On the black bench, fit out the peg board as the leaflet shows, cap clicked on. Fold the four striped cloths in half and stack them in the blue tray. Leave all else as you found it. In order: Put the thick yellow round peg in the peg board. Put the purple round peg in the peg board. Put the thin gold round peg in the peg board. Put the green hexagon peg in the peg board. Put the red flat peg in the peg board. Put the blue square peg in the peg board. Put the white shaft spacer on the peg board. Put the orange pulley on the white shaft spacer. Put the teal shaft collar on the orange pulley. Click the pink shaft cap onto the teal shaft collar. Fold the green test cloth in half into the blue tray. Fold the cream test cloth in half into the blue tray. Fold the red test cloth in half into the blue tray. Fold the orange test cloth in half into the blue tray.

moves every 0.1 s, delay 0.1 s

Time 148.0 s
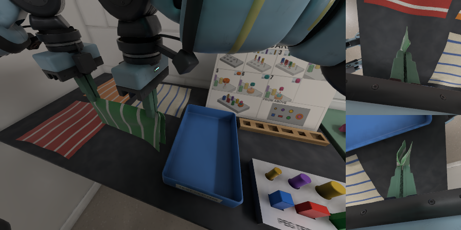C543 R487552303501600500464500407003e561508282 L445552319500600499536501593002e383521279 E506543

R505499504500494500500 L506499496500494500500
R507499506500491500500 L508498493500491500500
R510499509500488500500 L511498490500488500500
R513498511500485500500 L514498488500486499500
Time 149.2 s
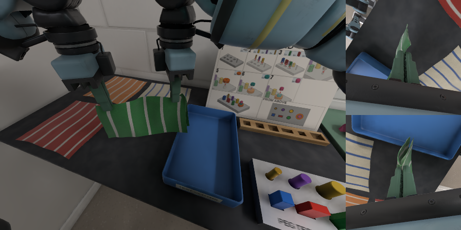C543 R502549316500600501527501404003e570513283 L462549305500600499473501596002e391513281 E506543

R512499511500483499500 L519499489500483499500
R511498511500482500500 L520499488500483500500
R511499511501482500500 L522499489500483500500
R511499511501483500500e505502500 L524499490500483500500
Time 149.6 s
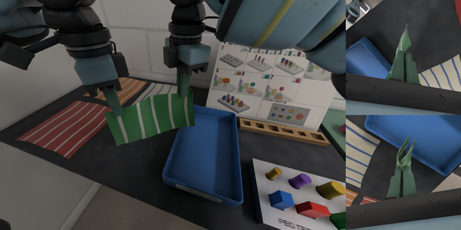C543 R507548321501600501551501414003e572515284 L471549300500600500449501586002e397509283 E506543

R510500511500483500500e503501500 L524499490499483500500
R509500511500483500500e502501500 L525499491499483499500
R509500510500483500500e503502500 L526500491500482499500
R508500510501483500500 L526500492500482500500
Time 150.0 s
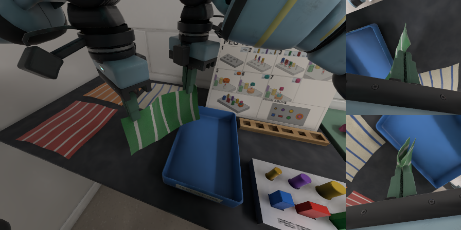C543 R511548325500600501571500430003e573515284 L482549296501600499429501570002e405504285 E506543

R508500510501483500500 L527500492500483500500e524497508
R508501509500483500500 L527501492500483500500e524499508
R507501509500483500500e501498499 L527501493500483499500e525495505
R507501509500483500500e501493498 L527500493500483499500e525497505
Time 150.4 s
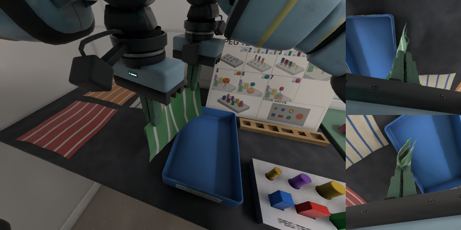C543 R514549330500600501587501450003e574516284 L493549293501600500413501550002e416502287 E506543

R506501508500485500500e501495498 L523501493500485500500e523503507
R505502507500487500500 L519503495500487500500
R503505505501491500500 L514506497500491500500
R502509503501494500500 L509508498500495499500
